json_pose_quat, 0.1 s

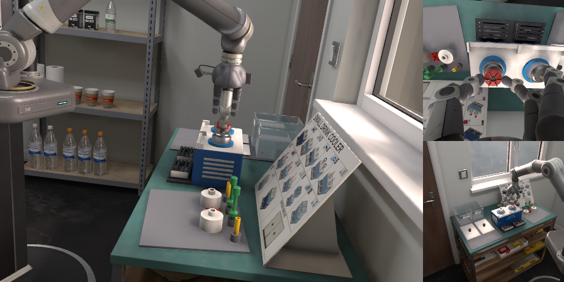R 630 289 200, -1 3 -100, -41 91 3, 35, tips 0 -31 176, 30 106 171, 0 28 178, -30 107 171. Base. Camera 1107 -781 507, -41 86 -31, 88 46 11
{"arm": {"position": [0.630, 0.289, 0.200], "rotation": [0.004, 0.210, -0.978, -0.014], "gripper": 0.035, "thumb": [0.000, -0.031, 0.176], "index": [0.030, 0.106, 0.171], "middle": [0.000, 0.028, 0.178], "ring": [-0.030, 0.107, 0.171]}, "base": [0.000, 0.000, 0.000]}

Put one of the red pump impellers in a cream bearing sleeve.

{"arm": {"position": [0.630, 0.290, 0.197], "rotation": [0.003, 0.210, -0.978, -0.014], "gripper": 0.020, "thumb": [0.000, -0.027, 0.175], "index": [0.030, 0.107, 0.170], "middle": [0.000, 0.022, 0.176], "ring": [-0.030, 0.113, 0.167]}}
